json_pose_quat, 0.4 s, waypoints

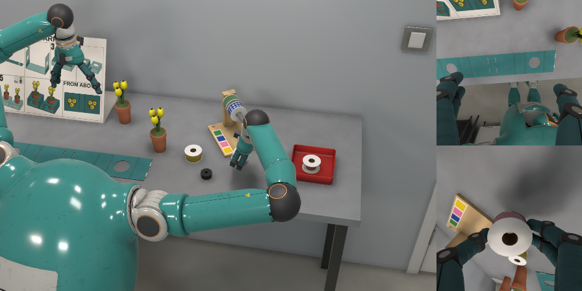R 475 -347 81, 34 28 -90, -94 14 -31, 49, tips 0 -33 145, 12 33 146, -12 33 146. L 408 163 289, 0 0 -100, 0 -100 0, 126, tips 0 75 145, 12 -74 147, -12 -74 147. Base. Camera -768 -719 1272, 70 25 -66, 32 -95 -2
{"right": {"position": [0.475, -0.347, 0.081], "rotation": [0.223, -0.655, 0.722, -0.010], "gripper": 0.049, "thumb": [0.000, -0.033, 0.145], "index": [0.012, 0.033, 0.146], "middle": [-0.012, 0.033, 0.146]}, "left": {"position": [0.408, 0.163, 0.289], "rotation": [0.001, 1.000, 0.000, 0.000], "gripper": 0.126, "thumb": [0.000, 0.075, 0.145], "index": [0.012, -0.074, 0.147], "middle": [-0.012, -0.074, 0.147]}, "base": [0.000, 0.000, 0.000]}

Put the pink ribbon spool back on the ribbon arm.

{"right": {"position": [0.487, -0.359, 0.106], "rotation": [0.434, -0.605, 0.667, -0.020], "gripper": 0.035, "thumb": [0.000, -0.018, 0.142], "index": [0.012, 0.021, 0.144], "middle": [-0.012, 0.021, 0.144]}}
